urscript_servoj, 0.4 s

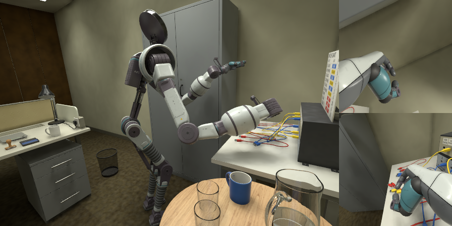R joints 23 33 31 94 86 -97 -10, 534 -478 895, -21 70 -69, 96 29 0, 6, tips 24 39 133, 26 77 136, 9 54 93. L joints 59 -2 -43 108 -22 -49 133, 754 -246 1279, 49 -85 18, -87 -50 0, 7, tips 24 -39 133, 26 -78 135, 9 -54 93. Torso joints 493. Base. Camera -328 -1248 1251, 37 90 -24, 92 -40 -7
servoj([0.3955, 0.5677, 0.5364, 1.6352, 1.5022, -1.7012, -0.1806]) # right
rq_move(241) # right
set_thumb([0.024, 0.039, 0.133]) # right
set_index([0.026, 0.077, 0.136]) # right
set_middle([0.009, 0.054, 0.093]) # right
servoj([1.0228, -0.0352, -0.7465, 1.8909, -0.3866, -0.8498, 2.3169]) # left
rq_move(241) # left
set_thumb([0.024, -0.039, 0.133]) # left
set_index([0.026, -0.078, 0.135]) # left
set_middle([0.009, -0.054, 0.093]) # left
set_torso([0.493])
set_base([0.000, 0.000, 0.0000])

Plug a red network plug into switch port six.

servoj([0.3860, 0.5525, 0.5212, 1.5927, 1.4858, -1.6769, -0.2360]) # right
set_index([0.026, 0.076, 0.136]) # right
rq_move(242) # left
set_thumb([0.024, -0.040, 0.133]) # left
set_middle([0.009, -0.054, 0.092]) # left
set_base([0.000, 0.000, -0.0002])
